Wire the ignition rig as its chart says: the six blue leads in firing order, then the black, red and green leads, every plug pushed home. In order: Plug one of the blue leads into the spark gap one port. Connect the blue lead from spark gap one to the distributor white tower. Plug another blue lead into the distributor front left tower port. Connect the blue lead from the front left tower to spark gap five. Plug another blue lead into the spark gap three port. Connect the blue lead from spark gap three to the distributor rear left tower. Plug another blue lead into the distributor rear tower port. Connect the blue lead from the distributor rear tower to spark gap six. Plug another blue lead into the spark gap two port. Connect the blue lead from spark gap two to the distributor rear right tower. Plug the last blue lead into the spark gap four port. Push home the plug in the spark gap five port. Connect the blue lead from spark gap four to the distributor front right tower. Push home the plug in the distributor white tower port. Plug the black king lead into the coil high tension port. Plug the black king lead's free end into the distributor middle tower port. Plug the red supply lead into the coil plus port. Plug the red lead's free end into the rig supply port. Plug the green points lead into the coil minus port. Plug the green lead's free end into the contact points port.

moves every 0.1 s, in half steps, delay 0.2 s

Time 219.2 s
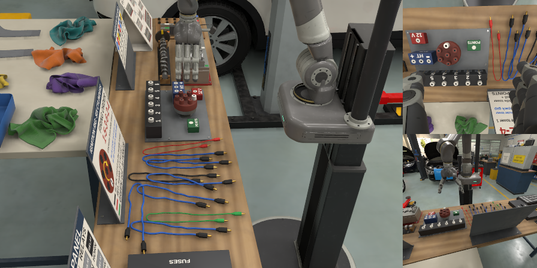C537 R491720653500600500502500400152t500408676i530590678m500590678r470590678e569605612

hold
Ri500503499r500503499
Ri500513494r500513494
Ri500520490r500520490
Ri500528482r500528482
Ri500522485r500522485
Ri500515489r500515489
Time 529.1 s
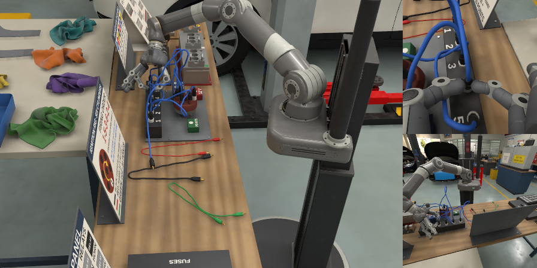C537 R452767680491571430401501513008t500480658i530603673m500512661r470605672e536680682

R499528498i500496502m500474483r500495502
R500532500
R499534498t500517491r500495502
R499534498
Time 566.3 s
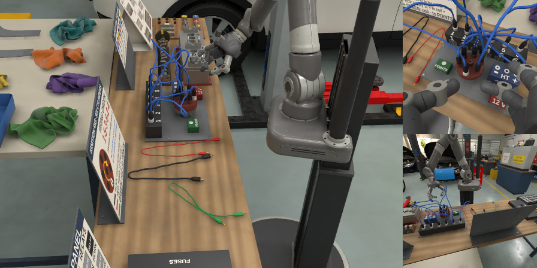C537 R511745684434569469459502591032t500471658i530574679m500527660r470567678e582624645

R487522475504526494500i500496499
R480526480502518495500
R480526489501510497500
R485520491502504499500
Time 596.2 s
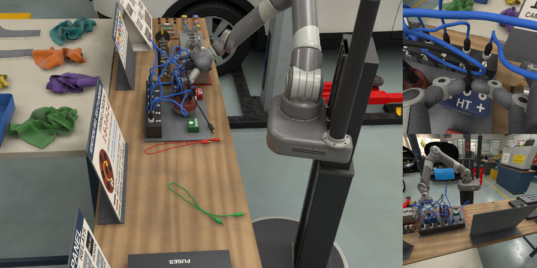C537 R479767705420555476470497595008t500481659i530595676m500512661r470594676e597659692

R500508500
R500508500
R500508500
R500506500
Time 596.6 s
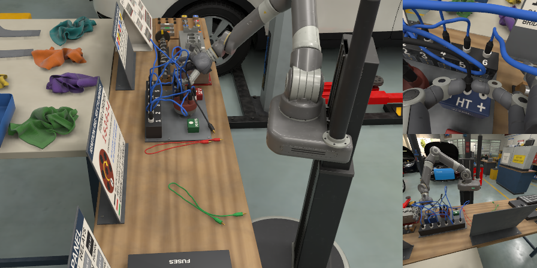C537 R479769705420555476470497595008t500481659i530595676m500512661r470594676e598660693

Rt500510494m500484490
Rt500512493m500482488
Rt500513492m500479486
Rt500516491m500476484
R503506501t500517490m500474482
hold
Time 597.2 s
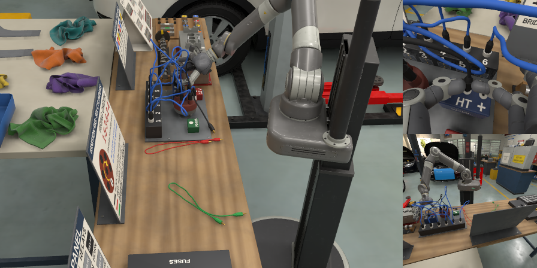C537 R479769705420555476470497595008t500481659i530595676m500512661r470594676e597661693

R505506502t500517489
hold
R505506502
hold
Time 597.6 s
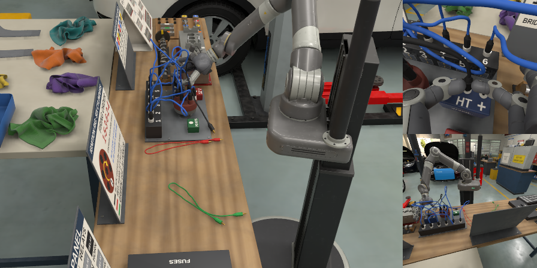C537 R479769705420554476470497595008t500481659i530595676m500512661r470594676e598661693

hold
R503508503
R503512501
R501514502
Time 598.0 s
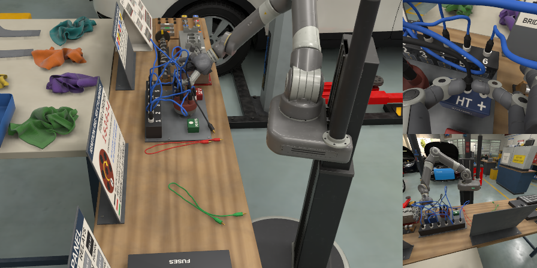C537 R479769705419554476470497595008t500481659i530595676m500512661r470594676e598662694

R501518502
R501524502
R501528502
R501528502
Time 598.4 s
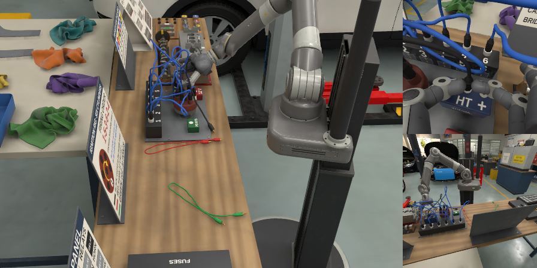C537 R479770705419554476470497595008t500481658i530595676m500513661r470594676e598663694

hold
R498516501
R498508501
R498504501
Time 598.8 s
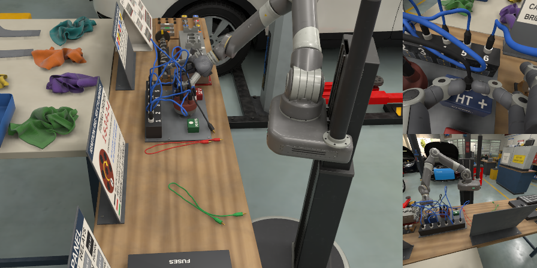C537 R479772705419554476470497595008t500481658i530595676m500513661r470594676e598664695

R498502501
R498500501
hold
hold
Rt500509495m500486492
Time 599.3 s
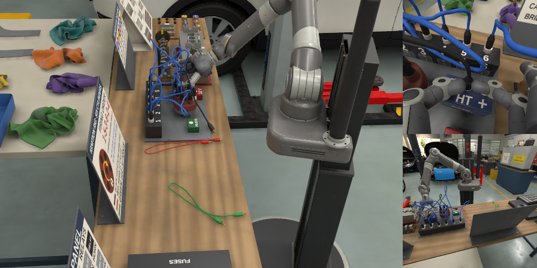C537 R479772705420554476470497595008t500481659i530595676m500512661r470594676e598663695

Rt500500499m500499500
Rt500498500m500501500
Rt500497500m500503500
Rt500496500m500505500
Rt500492500i500509496m500511500r500509496
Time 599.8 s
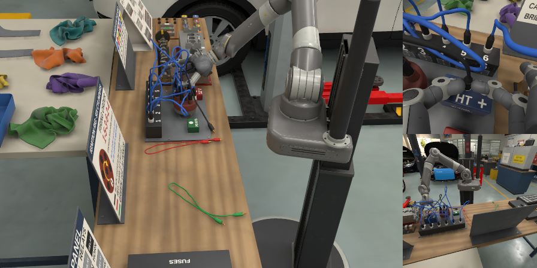C537 R479772706420555476470497595009t500480658i530595676m500512661r470594676e598663695

Rt500492500i500519490r500519490
Rt500496499i500520489m500506499r500520489
Rt500501499i500517488r500517488
Ri500512490r500513490
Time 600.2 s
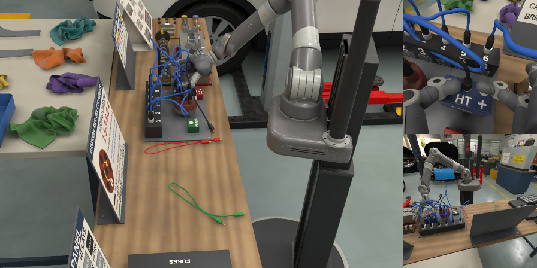C537 R479772706420555476470497595026t500473658i530607670m500522661r470606671e598663695

Rt500502500i500509492r500510492
R502496499i500507495
R502490499
R503482497i500502499r500501499
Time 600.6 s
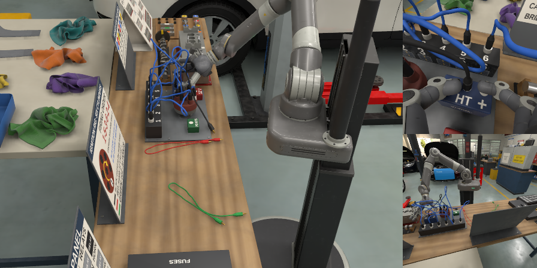C537 R479772706420555476470497595025t500475657i530622659m500523660r470623658e598663695

R506474495500498500500
R515466495500496500500
R530462493500496496500
R546460490502498490500r500502498
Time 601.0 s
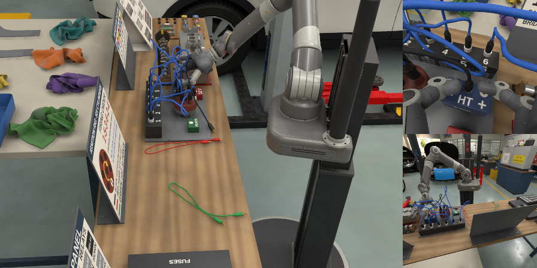C537 R480767705420555476469497595025t500475658i530625657m500523660r470623658e598660692

R561458486504500485500
R578460483506502480500
R587464483508502474500
R588470482509502472500
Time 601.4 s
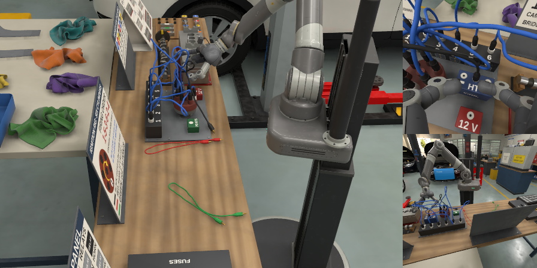C537 R492758703425562477468497595025t500475658i530624657m500523660r470623659e600647681

R575476486506502475500
R552484490503500483500
R529490496501498488500
R513496499
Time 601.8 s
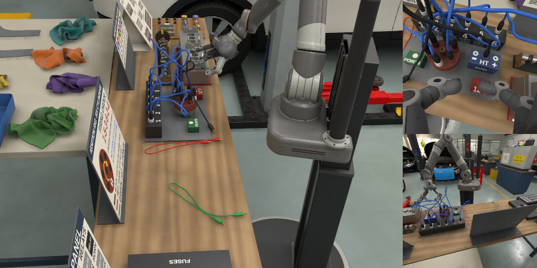C537 R510752699437576483471496595025t500475658i530624657m500523660r470623659e598630660

hold
R500500500500500500500
hold
hold
R505500491502504495500t500499500m500502500
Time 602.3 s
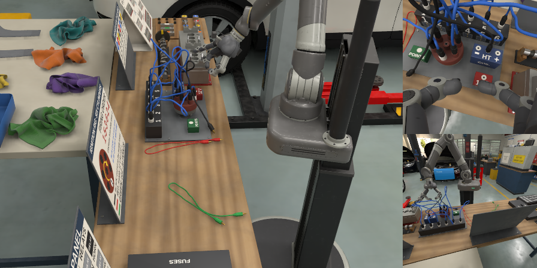C537 R512751699439578483470497595025t500475658i530624657m500523660r470623659e597628656

R511498480502508490500
R518496461503512483500
R523494448502518475500t500499500
R526494440502522471500
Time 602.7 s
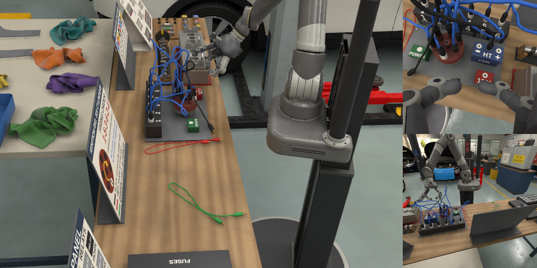C537 R513751697442580486473497596026t500474658i530624657m500524660r470623659e595626651

R525496438502522471500
R521502440500524471500
R514508443497528473500
R507514447494530476500
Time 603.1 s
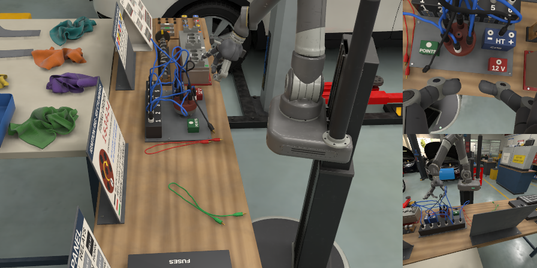C537 R519751685457590495488500599028t500474658i530624657m500525660r470623659e589619630

R502516446494530476500
R502516446492530477500
R502516446491530480500
R501520449489530481500
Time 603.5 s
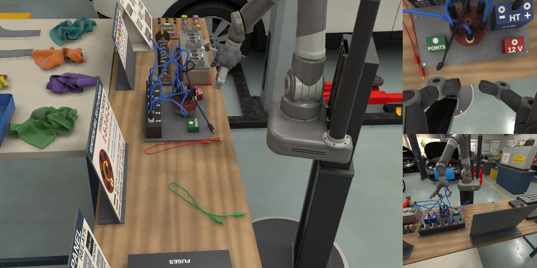C537 R522753673474597500511503599028t500474658i530624657m500525660r470623659e587618620

R499526450490530483500
R495536450490530487500
R492548449491532491500
R491554451492532493500
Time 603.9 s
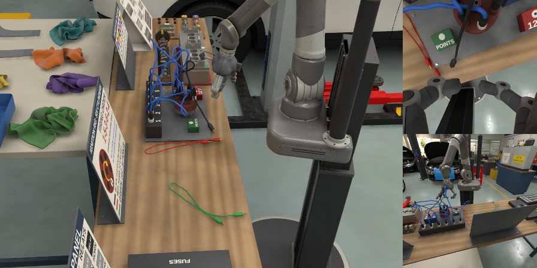C537 R523758662488599498534506594028t500474658i530624657m500525660r470623659e586618622

R490552454492528497500e475514557
R491540465493522499500e480514544
R495526478496514500500
R498512490500506500500
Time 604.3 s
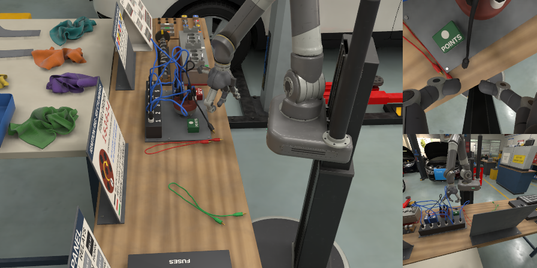C537 R521769651492600494555510583028t500474658i530624657m500525660r470623659e580621633

R501504497500502500500
hold
hold
hold
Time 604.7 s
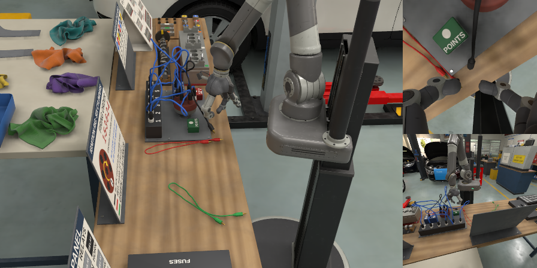C537 R520773648493599492560511579028t500474658i530624657m500525660r470623659e578622636

hold
R497514503498500501500
R492532506496500502500
R487548510496500502500
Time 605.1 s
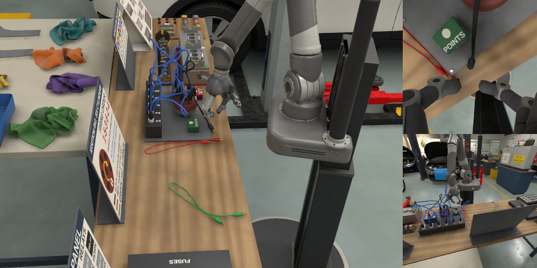C537 R520773648492599492560511579028t500474658i530624657m500525660r470623659e578622636

R487554510497500503500
R488548508
R490536507
R493520503
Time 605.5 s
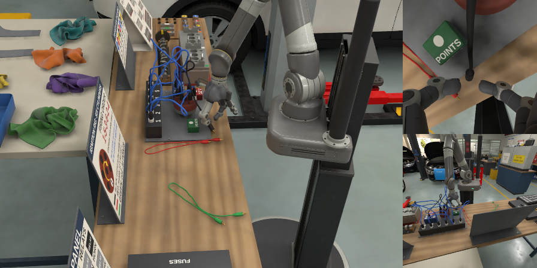C537 R518784650491599489560514579028t500474658i530624657m500525660r470623659e571627648

R496510502
hold
hold
R500500500
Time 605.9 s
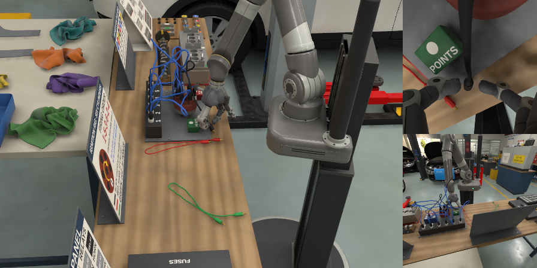C537 R516788650490599489560514579028t500474658i530624657m500525660r470623659e566631652

hold
Rt500504500m500496500r500502498
Rt500505500m500495500
Rm500495500
Rt500504500m500495500
Rm500495500
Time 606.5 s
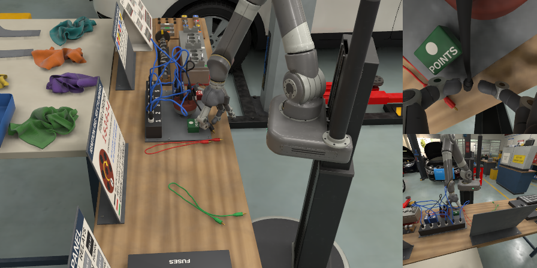C537 R516788650490599490560514579023t500476658i530624657m500522660r470622659e566631652

Rt500503500m500495500
Rt500503500m500495500
Rt500504500m500495500
Rt500504500m500498500
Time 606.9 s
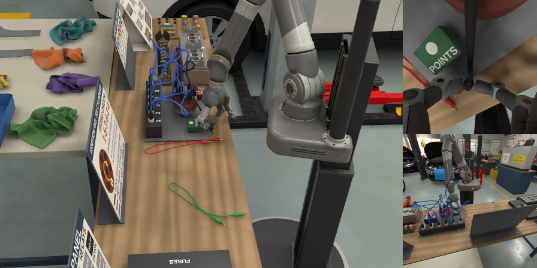C537 R516788650490599490560514579014t500479658i530624657m500516660r470622659e566631652

Rt500502498m500495497r500502498
Rt500507495i500497503m500486491r500499501
R500500500t500512492i500493506m500477485r500495504
Rt500514491i500490508m500476484r500492506
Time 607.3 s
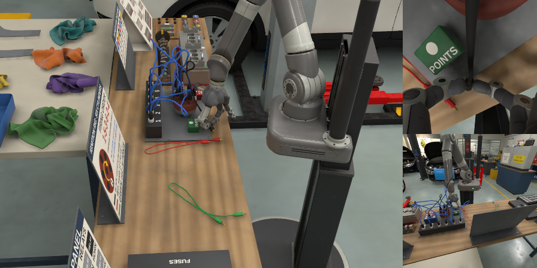C537 R516788650490599490560514579010t500482658i530624657m500515661r470622660e566631652

R502496499t500516490i500492507m500475484r500491507
R504490498i500492506r500492506
R505484498i500492505r500492505
R507480497i500492505r500495504
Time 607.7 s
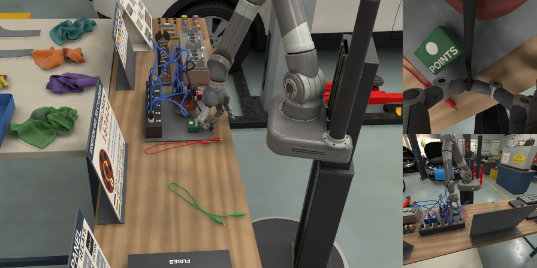C537 R516788650490599490560514579009t500481658i530616665m500514660r470614665e566630652

R507480497i500493505r500496503
R507482497i500492505r500495503
R504488498i500494503r500498501
Ri500500499r500501499
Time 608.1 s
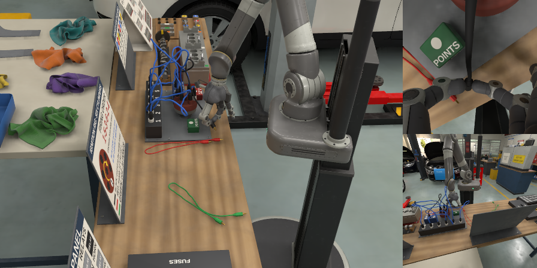C537 R518784650490599490560514579009t500481658i530607670m500513660r470608670e570628649

R500500500i500499500r500499500
Ri500496502r500497501
hold
R502492499i500495502r500495502
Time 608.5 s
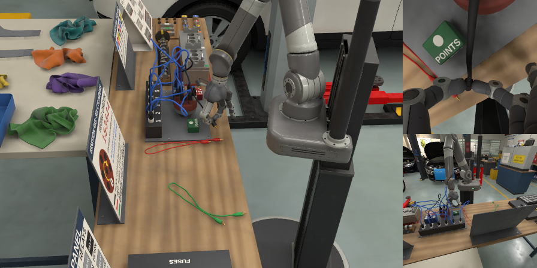C537 R518782650490599490560514579009t500481658i530603672m500513660r470606671e571627647

R505482498i500497501r500494503
R509464500500498500500e533482476
R511446506502494499500i500498501r500495502e545476458
R513434518506486499500
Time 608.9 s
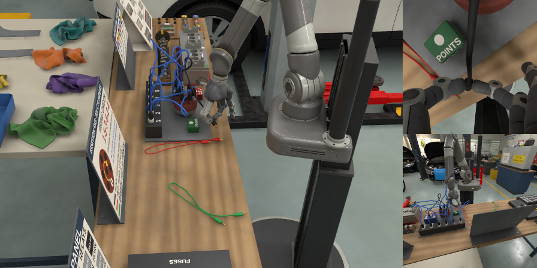C537 R519780649490599490560514579009t500481658i530597675m500513660r470599674e573626646

R509428531510480502500
R509432544512476508500
R509442553515472513500
R506450558515472515500
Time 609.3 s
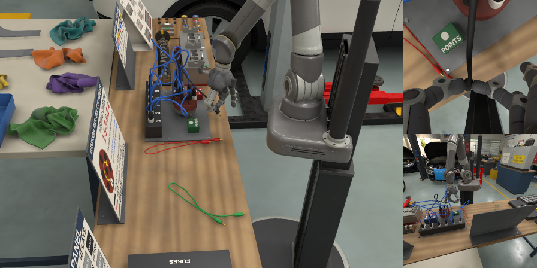C537 R521767653490599494553511584009t500481658i530595676m500513660r470594676e583620632

R505456559514472518500
R505470561513472520500
R507482560512476523500
R506496557513482525500
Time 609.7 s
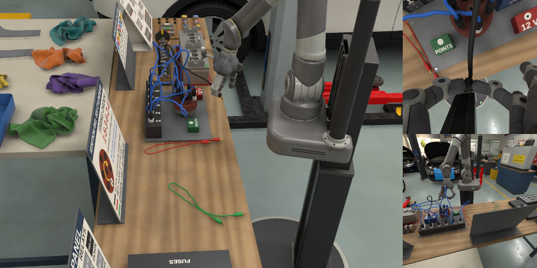C537 R522755666479598501533505594009t500481658i530595676m500513660r470594676e587618616

R505506550513486525500
R505512546511486524500
R505512546510486522500
R505514546508488523500
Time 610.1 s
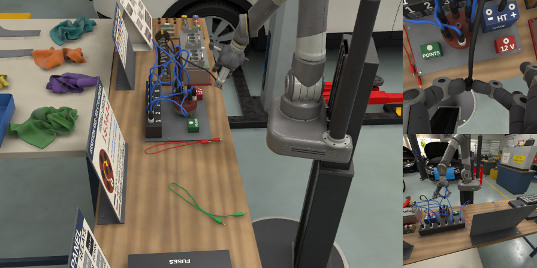C537 R523753678462592506517501598009t500481658i530595676m500513660r470594676e588618618

R504516544509488525500e525512574
R504520544510488526500
R506526543508490527500
R505534540507492530500
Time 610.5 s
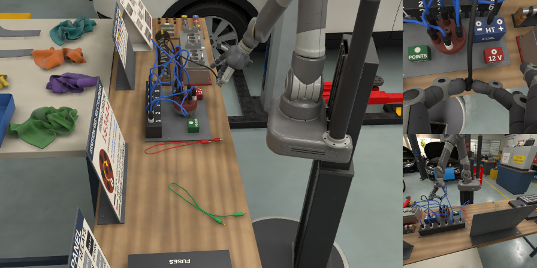C537 R523756688446584507507497600009t500481658i530595676m500513660r470594676e591619632

R504540538508492532500e552552615
R506546539508492533500e543564616
R505550540507492536500e538578619
R505550535507492534500e536588613
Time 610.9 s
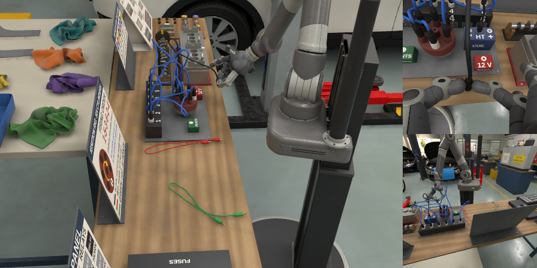C537 R524763697429570507501492600009t500481658i530595676m500513660r470594676e601628655

R505550531506494532500e534592601
R503548521504496529500e527590584
R501546513504496523500e518582569
R501536506503498516500e513564549
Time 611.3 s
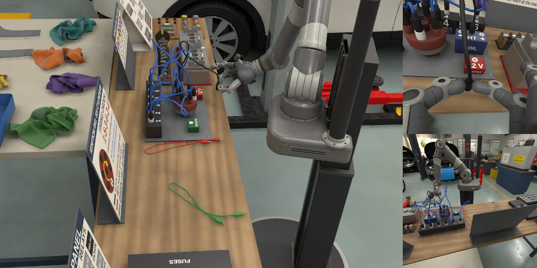C537 R525773705413549505498487599009t500481658i530595676m500513660r470594676e609646679

R499524503500500511500
R500512500501500506500t500517489m500476485
hold
hold
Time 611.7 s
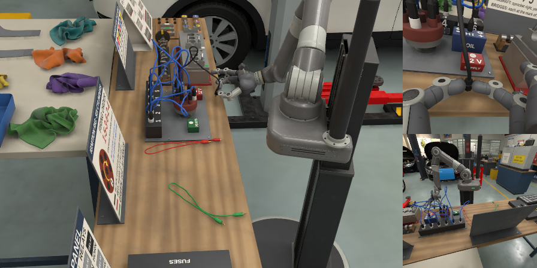C537 R525781707407537504498485599009t500481658i530595676m500513660r470594676e612661691

R500508500
R500518500
R500522500
R500518500499500498500
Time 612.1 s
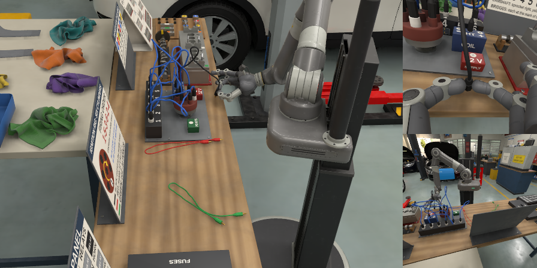C537 R525782707407536504498485599009t500481659i530595676m500513660r470594676e613662692

R502510499500502485500
R504508498501504469500
R504506498501506462500
R506506499500506461500
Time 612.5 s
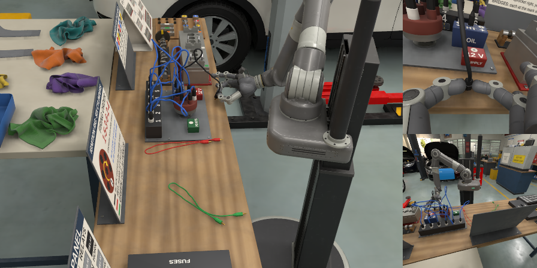C537 R525785707408540504498485599009t500481658i530595676m500514660r470594676e611663692

R504506500500506461500
R502506499500506461500
R499504498500506461500
R497504499500506461500
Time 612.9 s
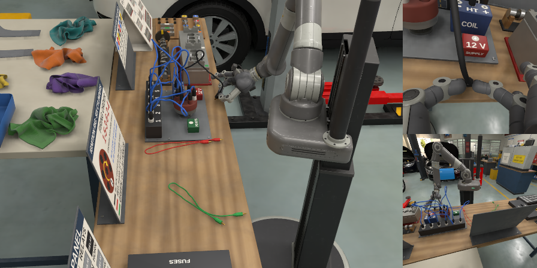C537 R527786707423563508498485599009t500482658i530595676m500514660r470594676e598647682

R496502500500506461500
R496500500501504462500
R496492502502502475500e478478466
R501480502502502490500
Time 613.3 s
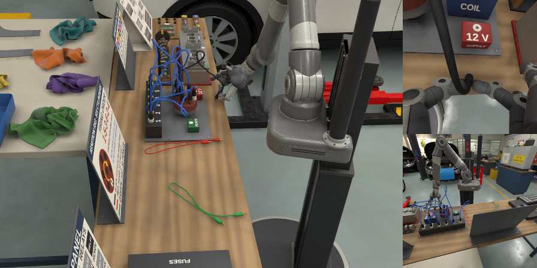C537 R527786707443581511499486599009t500482658i530595676m500514660r470594676e586637671

R503466501
R499460498
R497474497
R500492500
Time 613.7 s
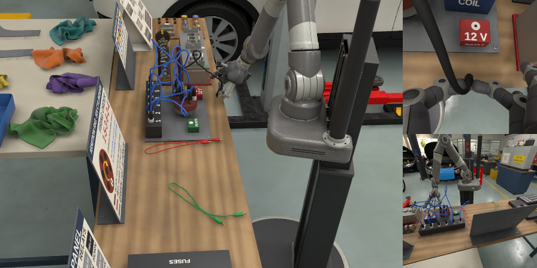C537 R527782708452587513499485599009t500482658i530595676m500513660r470594676e583633663

hold
hold
R499492498499504498500
R498482496498510495500
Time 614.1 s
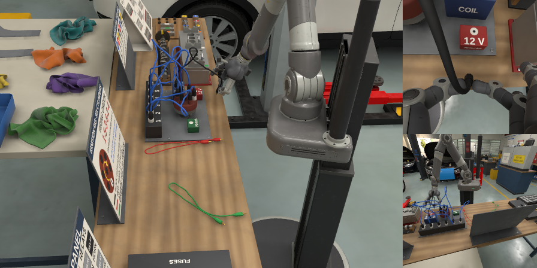C537 R527779707452587513498485599009t500482658i530595676m500513660r470594676e583631660

R499474494496516491500
R499466492493520490500
R499462492492522488500
R497464493492522488500
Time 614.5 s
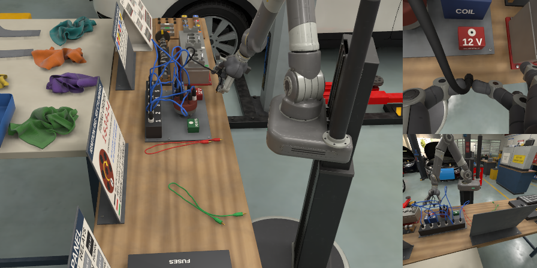C537 R527775707456589514505487599009t500482658i530595676m500513660r470594676e581628654

R496466491492522488500
R496470491492526488500
R496474491491528489500
R494476492490528487500
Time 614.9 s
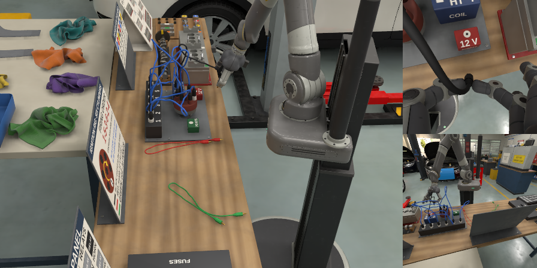C537 R526767705466593516521491597009t500482658i530595676m500513660r470594676e576624641

R493478490489530485500
R491476489488532488500
R491476489486532489500
R491478491486532489500
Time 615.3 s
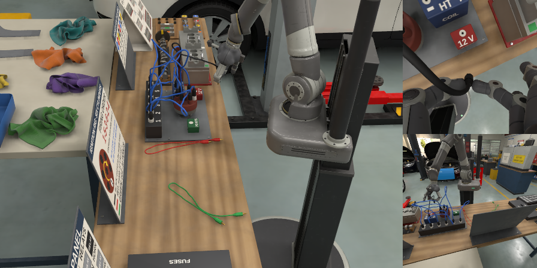C537 R526762703478596515541495591009t500482658i530595676m500513660r470594676e572622633

R492478493486532489500
R491480489487532490500
R490480487488532492500
R482486484489530494500
